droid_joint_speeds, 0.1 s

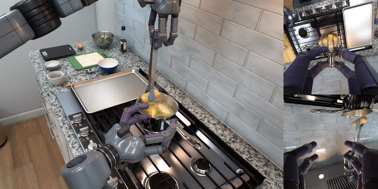R joints 92 20 -129 121 -20 -88 33, 585 125 283, 95 30 -2, -30 95 0, 83, tips 22 -51 176, 22 51 176, -22 51 176, -22 -51 176. L joints 97 40 -70 49 -103 113 84, 736 350 412, -3 1 -100, 24 97 0, 15, tips 22 17 177, 22 -17 176, -22 -6 171, -22 7 170. Torso joints 787. Camera 266 -292 744, 43 69 -58, 86 -51 4

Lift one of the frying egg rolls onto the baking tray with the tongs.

[-0.04, -0.01, -0.04, -0.04, -0.05, 0.00, 0.04, 0.46, 0.000, 0.000, 0.000, 0.000, 0.000, 0.000, 0.000, 0.000, 0.000, 0.000, 0.000, 0.000, 0.09, 0.50, -0.32, 0.41, 0.20, -0.04, -0.49, 1.00, 0.000, 0.000, 0.000, 0.000, 0.000, 0.000, 0.000, 0.000, 0.000, 0.000, 0.000, 0.000, 0.030]
